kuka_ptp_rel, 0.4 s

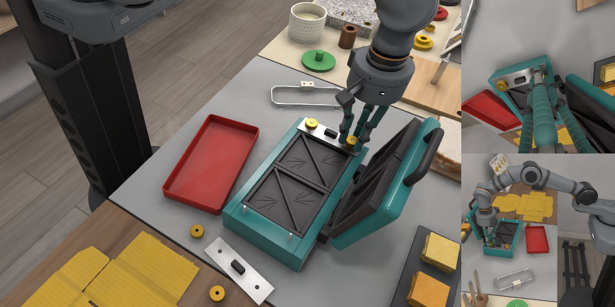R joints 11 -21 62 60 -18 67 -121, 690 64 90, -1 0 -100, 92 40 0, 25. Torso joints 803. Base. Camera 748 -508 647, -35 54 -77, 84 55 1

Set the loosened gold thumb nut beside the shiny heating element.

PTP_REL {A1 1.61, A2 -2.04, A3 -0.06, A4 -0.62, A5 -0.07, A6 0.65, A7 -37.19}
GRIP(15.6)
